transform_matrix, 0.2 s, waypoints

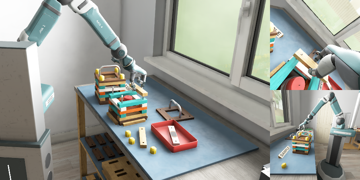R 319 -480 166, -2 -2 -100, 49 -87 0, 12, tips 15 27 124, 15 65 125, 7 44 63. Base. Camera -1036 -506 714, 92 3 -38, 4 -100 3
matrix: 0.872 0.489 -0.025 0.319 0.489 -0.872 -0.019 -0.480 -0.031 0.004 -1.000 0.166; gripper: 0.012; thumb: 0.015 0.027 0.124; index: 0.015 0.065 0.125; middle: 0.007 0.044 0.063
base: 0.000 0.000 0.000

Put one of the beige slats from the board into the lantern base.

matrix: 0.872 0.489 -0.024 0.319 0.489 -0.872 -0.019 -0.480 -0.031 0.005 -1.000 0.160; gripper: 0.000; thumb: 0.016 0.044 0.119; index: 0.018 0.050 0.120
